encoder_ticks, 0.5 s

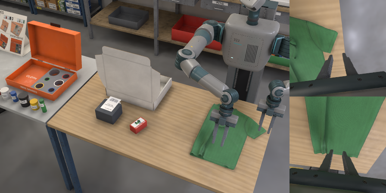R joints 97 5 -98 72 -99 78 -111, 750 47 885, 32 0 -95, 0 100 0, 34. L joints 106 49 -106 119 -91 78 -110, 563 242 885, 14 0 -99, 0 100 0, 36. Torso joints 597. Base. Camera 1888 244 2183, -66 -36 -66, -45 89 -3
3147,2109,933,2872,918,2933,786,34,3255,2601,842,3401,1018,2939,792,36,597,0,0,2048

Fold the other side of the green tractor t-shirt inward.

3101,1896,936,2516,924,2903,648,34,3246,2605,824,3504,1014,2934,888,36,596,0,0,2048
